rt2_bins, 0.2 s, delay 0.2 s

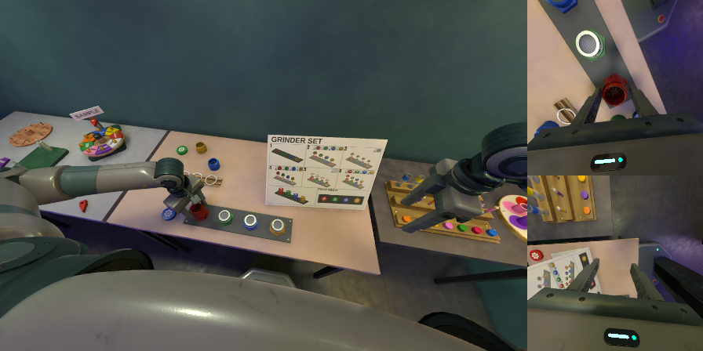R 383 -351 1052, 0 0 -100, -98 21 0, 74. L 366 327 852, 0 0 -100, -94 35 0, 64. Base. Head 10 55. Camera 125 12 1517, 56 10 -82, 17 -98 0

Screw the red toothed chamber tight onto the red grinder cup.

0 128 128 128 128 128 128 107 128 128 128 128 128 146 128 128 128 128 128 128
